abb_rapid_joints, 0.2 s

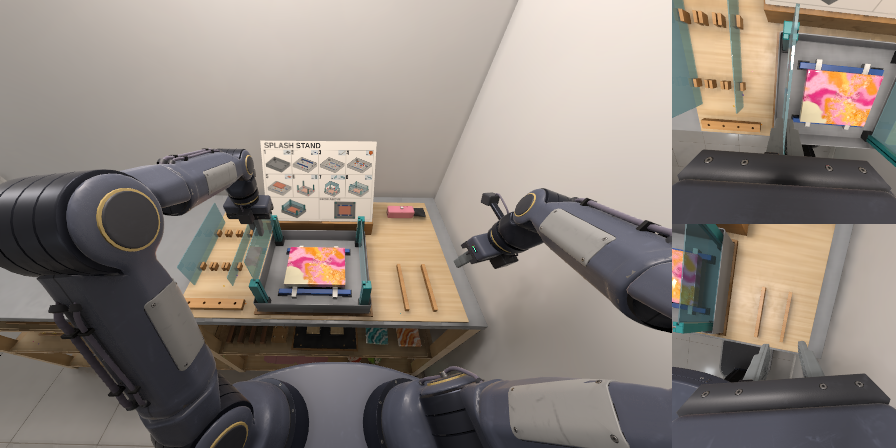R joints -104 14 -128 114 2 54 -41, 365 -329 262, 25 7 -97, 26 -97 0, 40. L joints -29 27 -33 89 -6 68 0, 485 226 235, 0 0 -100, -2 -100 0, 2. Torso joints 578. Base. Head 0 47. Camera 52 0 731, 68 0 -73, 0 -100 0
T_ROB_R: MoveAbsJ [-104.0,13.5,-127.7,114.2,2.3,54.2,-41.0], vmax, fine, tool0;
T_ROB_R: g_MoveTo 39.6;
T_ROB_L: MoveAbsJ [-29.1,27.1,-33.0,88.9,-6.1,67.7,0.3], vmax, fine, tool0;
T_ROB_L: g_MoveTo 2.5;
Set_torso [577.7];
Set_base [0.0,0.0,0.0];
Set_head [0.0,47.0];

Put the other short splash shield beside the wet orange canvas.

T_ROB_R: MoveAbsJ [-104.1,13.5,-127.7,114.1,2.3,54.3,-41.0], vmax, fine, tool0;
T_ROB_L: MoveAbsJ [-28.3,29.7,-34.1,92.1,-4.3,61.9,-1.2], vmax, fine, tool0;
T_ROB_L: g_MoveTo 0.5;
Set_base [-0.1,0.0,0.0];
